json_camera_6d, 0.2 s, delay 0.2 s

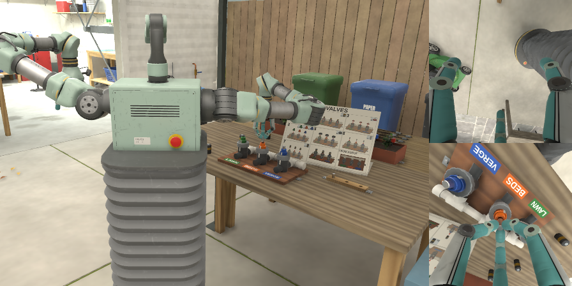R 221 -35 1631, -2 95 32, -83 -19 53, 7, tips 0 -12 146, 10 5 146, -10 5 146. L -577 -165 1478, -2 95 32, 100 1 3, 142, tips 0 82 147, 71 -41 147, -71 -41 147. Base. Camera 644, 2 -95 -32
{"right": {"position": [0.221, -0.035, 1.631], "rotation": [-0.564, 0.255, -0.785, -0.825, -0.192, 0.531], "gripper": 0.007, "thumb": [0.000, -0.012, 0.146], "index": [0.010, 0.005, 0.146], "middle": [-0.010, 0.005, 0.146]}, "left": {"position": [-0.577, -0.165, 1.478], "rotation": [-0.026, -0.322, 0.946, 1.000, 0.007, 0.030], "gripper": 0.142, "thumb": [0.000, 0.082, 0.147], "index": [0.071, -0.041, 0.147], "middle": [-0.071, -0.041, 0.147]}, "base": [0.000, 0.000, 0.000]}

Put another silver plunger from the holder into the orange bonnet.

{"right": {"position": [0.221, -0.024, 1.635], "rotation": [-0.564, 0.255, -0.785, -0.826, -0.193, 0.530], "gripper": 0.000, "thumb": [0.000, -0.003, 0.141], "index": [-0.003, -0.001, 0.139], "middle": [0.003, -0.001, 0.139]}, "left": {"position": [-0.577, -0.165, 1.478], "rotation": [-0.026, -0.322, 0.946, 1.000, 0.008, 0.030], "gripper": 0.142, "thumb": [0.000, 0.082, 0.147], "index": [0.071, -0.041, 0.147], "middle": [-0.071, -0.041, 0.147]}, "base": [0.000, 0.000, 0.000]}
